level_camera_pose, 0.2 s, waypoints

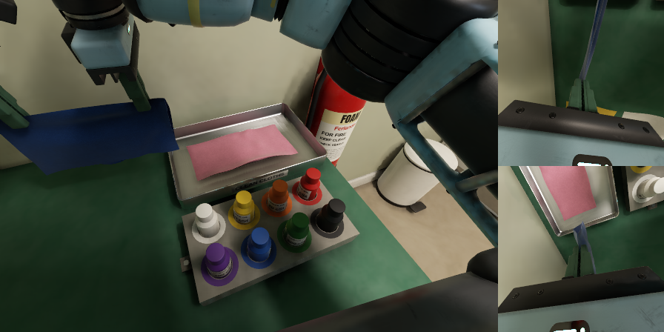R -173 199 303, -3 99 13, 23 13 -96, 2. L -346 199 260, -3 99 14, 22 14 -96, 2. Base. Head -14 50. Camera 394, 0 77 64, 100 0 0
R457550326497599513523513404002 L413550315497599514522514404002 B500500500 E500500

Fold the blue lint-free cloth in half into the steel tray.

R461550329496599514524515404000 L418550318496599516524516404000
